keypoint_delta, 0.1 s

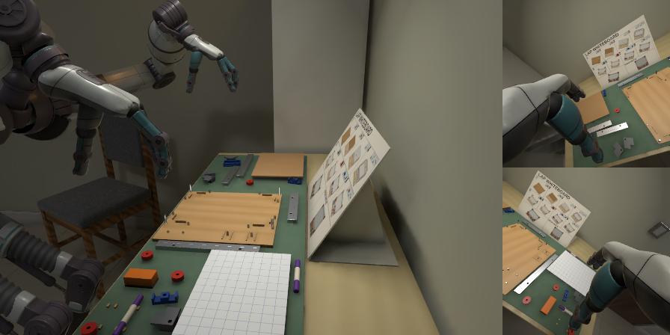R -226 182 536, 0 100 0, 100 0 -5, 119, tips 21 -14 152, 30 130 154, 6 130 155. L -137 129 1135, 0 100 0, -100 0 5, 119, tips 22 14 152, 30 -130 154, 6 -130 154. Base. Camera 1242, -1 34 94, 100 4 0

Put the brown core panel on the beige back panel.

R500500500500500500500500500 L500500500 B501528477
